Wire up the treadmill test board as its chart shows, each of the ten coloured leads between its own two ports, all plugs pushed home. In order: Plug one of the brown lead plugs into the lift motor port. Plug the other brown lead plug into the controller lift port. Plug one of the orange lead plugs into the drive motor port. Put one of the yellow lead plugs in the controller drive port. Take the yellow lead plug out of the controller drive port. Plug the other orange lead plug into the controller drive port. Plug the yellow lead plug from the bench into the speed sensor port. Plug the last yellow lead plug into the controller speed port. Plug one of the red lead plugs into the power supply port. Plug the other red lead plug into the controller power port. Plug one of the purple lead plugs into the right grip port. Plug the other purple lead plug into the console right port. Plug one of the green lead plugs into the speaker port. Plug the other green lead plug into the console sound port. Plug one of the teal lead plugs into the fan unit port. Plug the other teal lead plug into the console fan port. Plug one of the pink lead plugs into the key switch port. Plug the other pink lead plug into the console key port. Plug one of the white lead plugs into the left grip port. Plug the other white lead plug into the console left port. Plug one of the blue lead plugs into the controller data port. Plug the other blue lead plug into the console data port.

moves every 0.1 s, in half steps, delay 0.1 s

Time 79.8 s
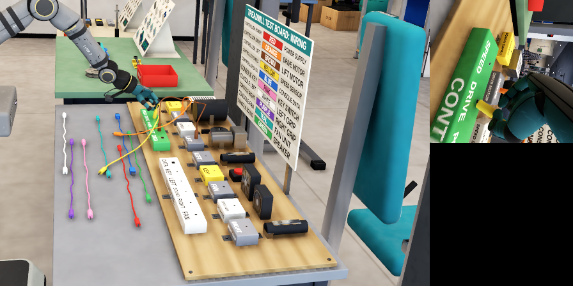C523 R461673725564568465548500588000t515530590i515549591m506536562e374582690

R498514499t500504500i501495500
R498520499t500504500i500496500
R499522497
R502524497t501503498i501495497m500500499
R505518496t502510494i503488492m500500498
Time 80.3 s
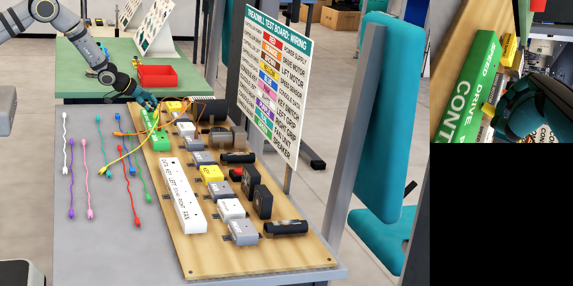C523 R461675725564568465548500588000t514535590i516544592m506536562e375583691

R505512496t503517488i504482485m500500497
R506504494t503515490i503485488
R506494494t501505496i501495495m499500500
R506488494t500493502i499507500m499500502
R506484494t500489502i499512501m500500502
